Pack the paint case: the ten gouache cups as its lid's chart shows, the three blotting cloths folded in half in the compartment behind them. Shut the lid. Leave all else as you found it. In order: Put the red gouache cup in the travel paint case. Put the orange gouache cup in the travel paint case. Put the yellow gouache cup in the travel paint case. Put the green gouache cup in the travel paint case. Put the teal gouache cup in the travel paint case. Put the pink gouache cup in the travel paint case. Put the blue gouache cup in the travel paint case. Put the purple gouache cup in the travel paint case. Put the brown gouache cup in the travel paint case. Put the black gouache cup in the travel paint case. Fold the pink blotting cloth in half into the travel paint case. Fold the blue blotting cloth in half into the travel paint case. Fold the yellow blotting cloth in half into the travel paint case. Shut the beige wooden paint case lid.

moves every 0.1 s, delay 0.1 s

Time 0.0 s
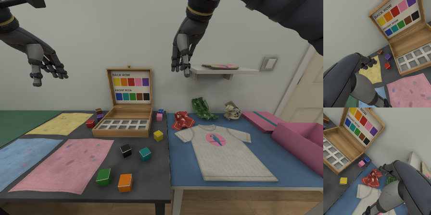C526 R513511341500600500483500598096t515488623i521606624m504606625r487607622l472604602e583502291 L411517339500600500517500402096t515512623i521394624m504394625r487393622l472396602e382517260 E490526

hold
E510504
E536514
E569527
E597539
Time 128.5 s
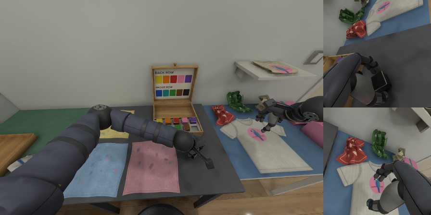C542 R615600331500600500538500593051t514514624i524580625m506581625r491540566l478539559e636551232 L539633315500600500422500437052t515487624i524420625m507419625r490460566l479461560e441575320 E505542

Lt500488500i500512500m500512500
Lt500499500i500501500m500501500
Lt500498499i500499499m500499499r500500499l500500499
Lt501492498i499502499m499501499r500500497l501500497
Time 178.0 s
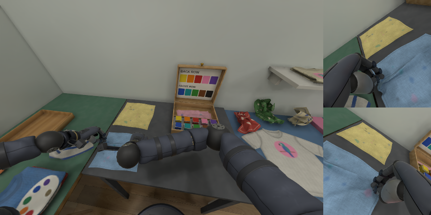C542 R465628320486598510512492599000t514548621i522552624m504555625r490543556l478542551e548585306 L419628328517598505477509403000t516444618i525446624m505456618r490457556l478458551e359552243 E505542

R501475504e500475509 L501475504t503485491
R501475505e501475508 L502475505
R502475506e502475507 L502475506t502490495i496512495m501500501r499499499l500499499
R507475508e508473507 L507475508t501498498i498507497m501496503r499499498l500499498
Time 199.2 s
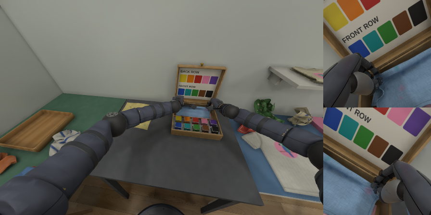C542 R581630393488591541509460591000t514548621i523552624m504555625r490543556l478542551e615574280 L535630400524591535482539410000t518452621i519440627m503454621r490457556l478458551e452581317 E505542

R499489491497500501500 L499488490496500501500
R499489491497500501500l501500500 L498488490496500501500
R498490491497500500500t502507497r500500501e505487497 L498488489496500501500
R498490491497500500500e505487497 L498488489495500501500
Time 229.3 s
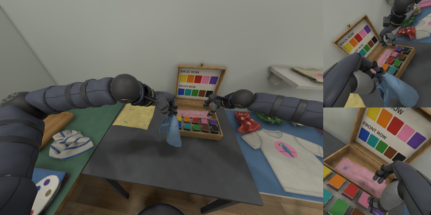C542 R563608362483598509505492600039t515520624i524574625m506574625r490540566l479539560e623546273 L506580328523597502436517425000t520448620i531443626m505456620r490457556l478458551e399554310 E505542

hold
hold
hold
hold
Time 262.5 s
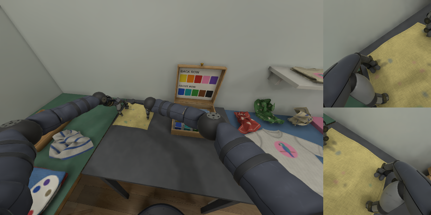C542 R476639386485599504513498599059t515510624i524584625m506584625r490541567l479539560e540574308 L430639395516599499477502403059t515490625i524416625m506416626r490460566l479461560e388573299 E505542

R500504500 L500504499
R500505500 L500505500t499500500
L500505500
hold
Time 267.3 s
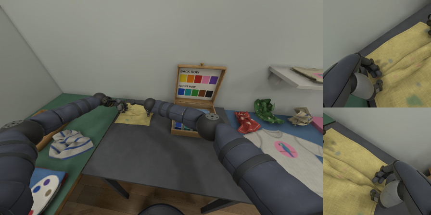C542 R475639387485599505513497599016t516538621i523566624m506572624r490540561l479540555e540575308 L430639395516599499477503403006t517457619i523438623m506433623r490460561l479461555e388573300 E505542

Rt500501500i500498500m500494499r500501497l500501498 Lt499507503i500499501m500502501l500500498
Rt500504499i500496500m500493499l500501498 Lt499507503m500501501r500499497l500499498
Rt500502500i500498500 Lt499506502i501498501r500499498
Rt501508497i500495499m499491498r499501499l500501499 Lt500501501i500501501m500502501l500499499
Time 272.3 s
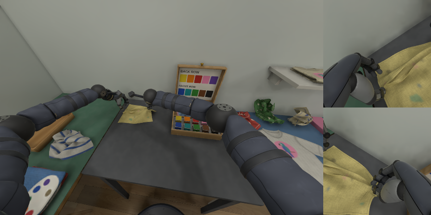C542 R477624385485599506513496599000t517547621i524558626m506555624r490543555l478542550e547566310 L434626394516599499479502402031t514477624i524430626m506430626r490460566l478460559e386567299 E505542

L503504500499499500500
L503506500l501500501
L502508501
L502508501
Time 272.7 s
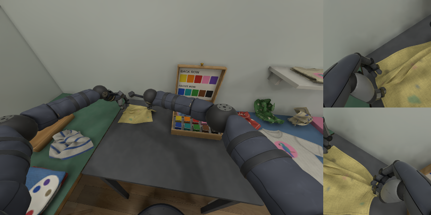C542 R477624385485599506513496599000t517547621i524558626m506555624r490543555l478542550e547566310 L435628394516599498480502402031t515476624i524431625m507431625r490460566l479461559e387568300 E505542

L502508500
L502508500
L501509500
L500509500
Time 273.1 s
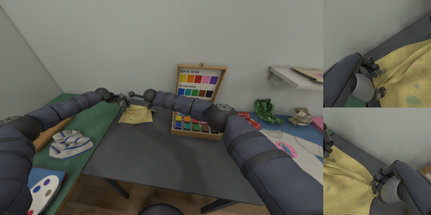C542 R477624385485599506513496599000t517547621i524558626m506555624r490543555l478542550e547566310 L435632395516599498480502402031t515476624i524431625m507431625r490460566l479461560e388570301 E505542

L500509500
L501508500
L501508500
L500508500
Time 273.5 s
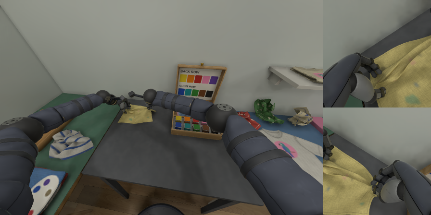C542 R477624385485599506513496599000t517547621i524558626m506555624r490543555l478542550e547566310 L435636395516599498480502402031t515476624i524431625m507431625r490460566l479461560e389571301 E505542

L500508499
L500507499
L500506500e501499501
L500504500
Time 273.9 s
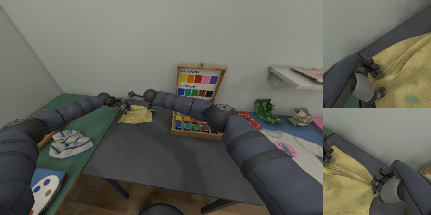C542 R477624385485599506513496599000t517547621i524558626m506555624r490543555l478542550e547566310 L435639394516599498480502402031t515476624i524431625m507431625r490460566l479461560e390573301 E505542

Lt500499500
hold
Lt500499500
Lm500499501
Lt500495499i500502499m500501500
Lt501486497i499507499m499506499r500500498l500500498
Lt502477494i499511498m499510497r500500497
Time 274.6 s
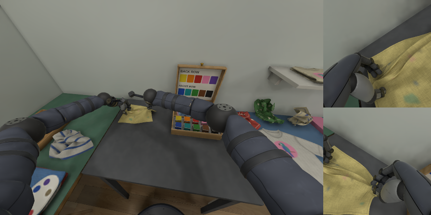C542 R477624385485599506513496599000t517547621i524558626m506555624r490543555l478542550e547566311 L435639395516599499480502402024t515472624i523433625m506432625r490460565l479460559e390572302 E505542

Lt502480494i499510498m499511497l500500497
Li499507498m500509497r500500497
Lt500498500m500504500r500500497l501500498
Lt499501501i500502500r500500497l501499498
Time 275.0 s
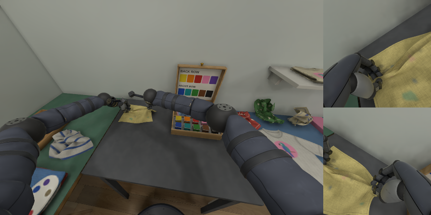C542 R477624385485599506513496599000t517547621i524558626m506555624r490543555l478542550e547566310 L435639395516599498480502402000t517456619i522441623m506441622r490460562l479460556e390572301 E505542

Lr500500497l500499498
Lt500498500i500503500m500503500l500500498
Lt500496499i500504499m500504499r500499497l500500498
Lt501493498i500506499m500506499l500499498
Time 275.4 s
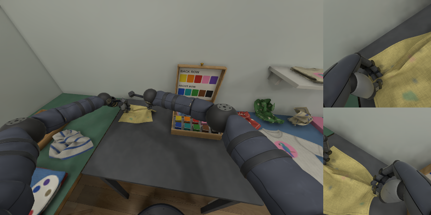C542 R477624385485599506513496599000t517547621i524558626m506555624r490543555l478542550e547566310 L435639395516599499480502402000t516457621i523442624m506442623r491460559l479460553e390572301 E505542

Lt502483492i499511496m500511496
Lt502478489i498514494m499513494r499499499l500499499
Li497514494m499512494
Lt503478488m499512494r499499499
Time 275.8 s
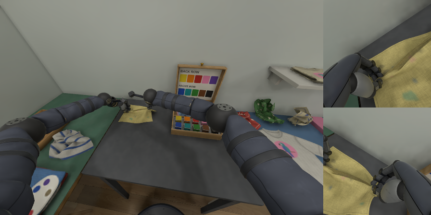C542 R477624385485599506513496599000t517547621i524558626m506555624r490543555l478542550e547566310 L435639395516599499480502402000t516455621i524443624m506444623r490459557l478458552e390572301 E505542

Lt503477488i497515494r500498499l500500499
hold
Lm499512494
Lt503477488i497516494m499513494
hold
Lt503476488
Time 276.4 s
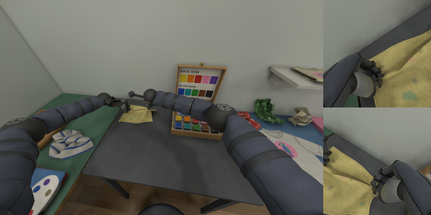C542 R477624385485599506513496599000t517547621i524558626m506555624r490543555l478542550e547566310 L435639395516599499480502402000t517456621i525444625m506445623r490457556l478458551e390572301 E505542

Li496516493m499514493
L500501499t503475487m499514494
L500499499
L500497499m498514493
L500495499t502474487i495517493
L500492500501500500500
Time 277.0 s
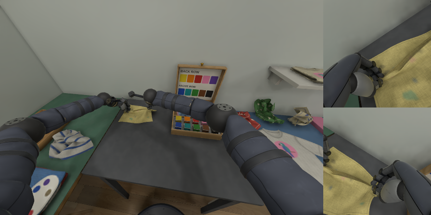C542 R477624385485599506513496599000t517547621i524558626m506555624r490543555l478542550e547566310 L435638394516599498480501402000t517456622i525444625m507445624r490457556l478458551e389572301 E505542

L500491500t503474486
R500499499 L500491499i498519492m499515493
L500490499t504474486
R500497500 L500487499m499515492
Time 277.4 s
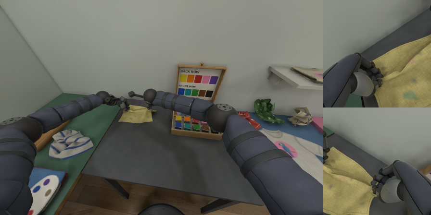C542 R477624385485599506513496599000t517547621i524558626m506555624r490543555l478542550e547566310 L435635394516599499480502402000t517456622i525444625m506446625r490457556l478458551e388570300 E505542

R500496500 L500485498501500500500t502472485m499515491
R501495499501500500500 L500484498
R501494498 L500483498501500500500m502509495
R501493499500499500500 L500483497m502507496
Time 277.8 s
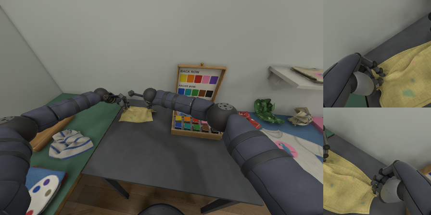C542 R477622385485599506513496599000t517547621i524558626m506555624r490543555l478542550e547565310 L435629394516599500480503402000t519454622i529444626m503453621r490457556l478458551e387568299 E505542

R501494500500499500500 L500483497m501508495
R501494500 L500483498501500499500m499510494
R501494499 L500485498
R501495499 L500489498i490519492
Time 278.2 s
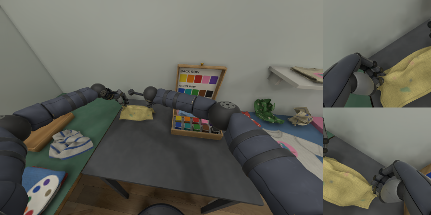C542 R478619385485599507512495599000t517547621i524558626m506555624r490543555l478542550e549564311 L435621392517599501480505402000t521454622i530444626m507451622r490457556l478458551e384565298 E505542

L500493499
R500499500 Li492521491
L500499500i498524490m498508496
Lm499505497
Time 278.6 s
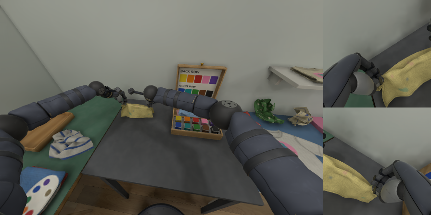C542 R478618385485599506512495599000t517547621i524558626m506555624r490543555l478542550e549563311 L435619392517599501480505402000t521453621i518440627m506456620r490457556l478458551e384565297 E505542

Lt498475486
Lt496475486m500501500
Lt496475486
Lt501479488
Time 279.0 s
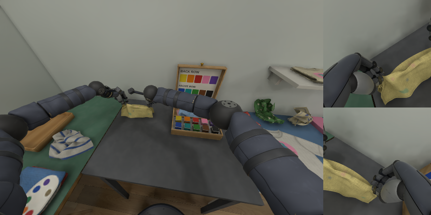C542 R478618385485599506512495599000t517547621i524558626m506555624r490543555l478542550e549563311 L435619392517599501480505402000t519448620i529442627m505460617r490457556l478458551e384565297 E505542

Li490521491
Lt502482489
hold
Rt500509496i498490496m499494497 Lt502494496i495508496m500502499
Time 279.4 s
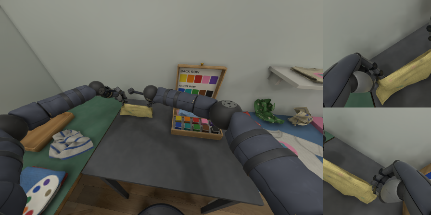C542 R478618385485599506512495599000t517547621i524558626m506555624r490543555l478542550e549563311 L435619392517599501480505402000t516436614i525454622m505460618r490457556l478458551e384565297 E505542

Rt500507497i498491497m499495497
hold
Li495509496
Lt502494496
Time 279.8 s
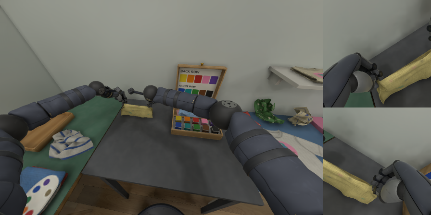C542 R478618385485599506512495599000t516547621i524558626m506555624r490543555l478542550e549563311 L435619392517599501480505402000t517435613i524454623m505461618r490457556l478458551e384565297 E505542

Rm500495498 Li496512494
Rt500508497
Rt501510496i498490496m500494497 Lt504494497
Rt500508497i499491497m500495498 Li496511495
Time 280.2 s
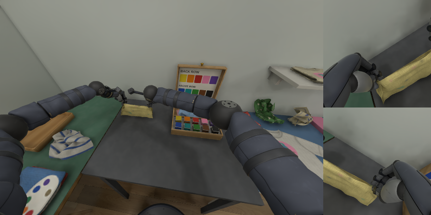C542 R478618385485599506512495599000t516547622i524557626m506555624r490543555l478542550e549563311 L435619392517599501480505402000t516435613i524453623m505462617r490457556l478458551e384565297 E505542

hold
Lt502493496m500501499
Rm500495497 Li497514493
Lm500501500
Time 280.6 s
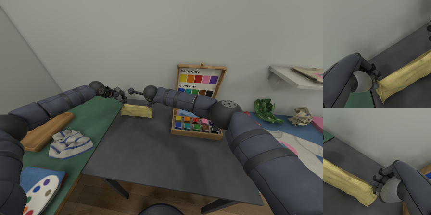C542 R478618385485599506512495599000t517547622i525557626m506555625r490543555l478542550e549563311 L435619392517599501480505402000t514434614i522451624m505462617r490457556l478458551e384565297 E505542

Lt504494496
Li496512494
hold
hold
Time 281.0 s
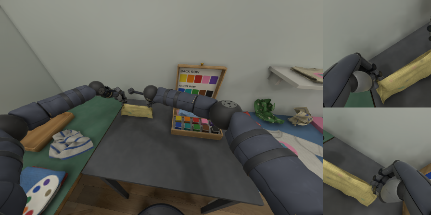C542 R478618385485599506512495599000t517547622i525557626m506555624r490543555l478542550e549563311 L435619392517599501480505402000t516434614i524454623m505461618r490457556l478458551e384565297 E505542

Li495509495
hold
Li495509496
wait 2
Lm500502499
hold
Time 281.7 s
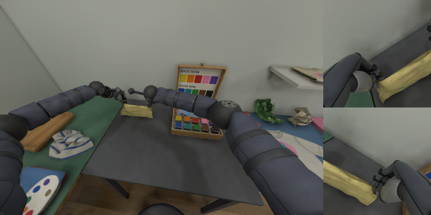C542 R478618385485599506512495599000t517547622i525557626m506555624r490543555l478542550e549563311 L435619392517599501480505402000t516434614i525454623m505461618r490457556l478458551e384565297 E505542

hold
R501498499 L501498499
R502497499 L502497499501500500500t502493496
L501497499
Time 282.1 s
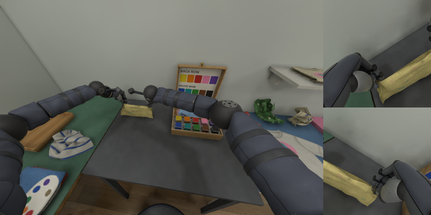C542 R478618385485599507512495599000t517547622i525557626m506555624r490543555l478542550e550563311 L435618392517599502480505402000t516434614i525454623m505461618r490457556l478458551e384565297 E505542

hold
Li494510495
R500500500
hold
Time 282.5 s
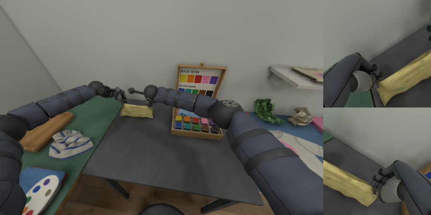C542 R478618385485599506512495599000t517547622i525557626m506555624r490543555l478542550e550563311 L435618392517599502480506402000t516434614i525454623m505461618r490457556l478458551e383564297 E505542

hold
hold
hold
hold
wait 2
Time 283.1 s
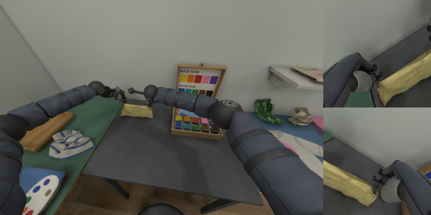C542 R478618385485599506512495599000t517547622i525557626m506555624r490543555l478542550e550563311 L435618392517599502480506402000t516434614i525454623m505461618r490457556l478458551e383564297 E505542

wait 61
R500498500 L500498500
R501497500 L501496499
R501494499 L502493498
R502491499500499501500 L502491498
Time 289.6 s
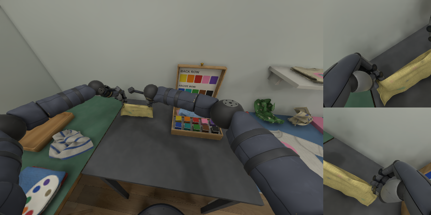C542 R478617384485599506512495599000t517547622i525557626m506555624r490543555l478542550e550562311 L436617392517599502480506402000t516434614i525454623m505461618r490457556l478458551e383564297 E505542

R502487499 L503488498500500499500
R503485498501499501500 L504485497
R505483498 L507483496
R508482497500499500500 L510481496
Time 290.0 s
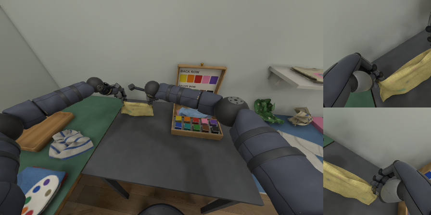C542 R479611384483598507510495599000t517547622i525557626m506555624r490543555l478542550e552560311 L437612391518598502480506402000t516434614i525455623m505461618r490457556l478458551e383563297 E505542

R513482496500499500500 L514481496500501499500
R517482496501499500500 L517482496
R519483496 L518483496500501500500
R519483496500499500500 L519483496
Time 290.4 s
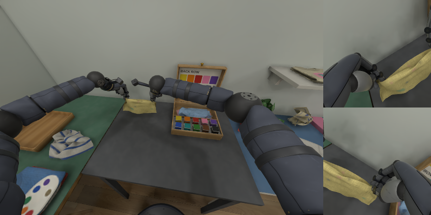C542 R485604383483598508509493599000t517547622i525557626m506555624r490543555l478542550e559556311 L443604389519598502479506402000t516434614i525455623m505461618r490457556l478458551e383560297 E505542

R521485495500499500500 L521485495501501500500
R524487495 L524487495e506493506
R527489495 L527489495e509492509
R529492495501500500500 L529491495
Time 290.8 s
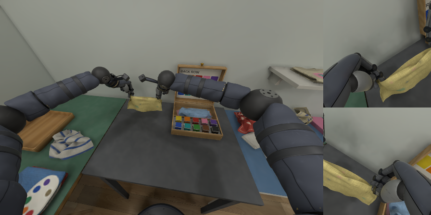C542 R495598381483598508508493599000t517547622i525557626m506555624r490543555l478542550e569552310 L453598387519598503478507403000t516434614i525455623m505461618r490457556l478458551e386558300 E505542

R530495495 L531494495500501500500
R531495495 L531495495
R531496494 L531496494
R531496494 L531496494501500500500
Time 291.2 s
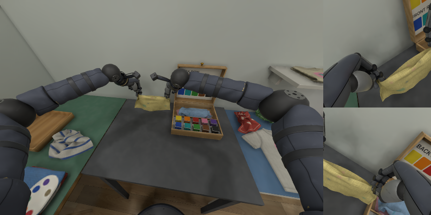C542 R508595378483598509508492599000t517547622i525557626m506555624r490543555l478542550e582551306 L466595385518598503477507403000t516434614i525455623m505461618r490457556l478458551e391556304 E505542

R531496495 L531496494
R531496495 L531496495501501499500
R531497495501500500500 L531497495e517496511
R531498494 L531498494e518495511
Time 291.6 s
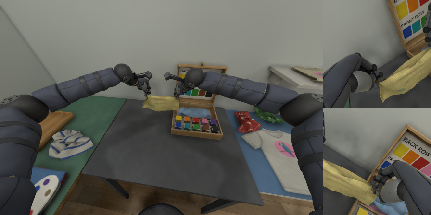C542 R521593376483598510508492599000t517547622i525557626m506555624r490543555l478542550e593550301 L479593382519598504477509403000t516434614i525455623m505461618r490457556l478458551e397556309 E505542

R531499494 L532498494e521497512
R531500494 L531500494e521499511
R532501495 L531500494501500500500e520500510
R531501494 L531501495e522500510
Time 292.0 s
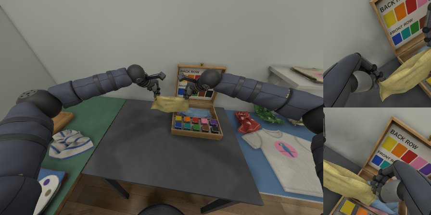C542 R535593373483598510508491599000t517547622i525557626m506555624r490543555l478542550e604550294 L493593380519598504477509403000t516434614i525455623m505461618r490457556l478458551e406554314 E505542

R531501494 L531501494e522500509
R531501494 L531501494e524500509
R532501495 L531501494e524500508
R531501495501500500500 L531501495e524499507
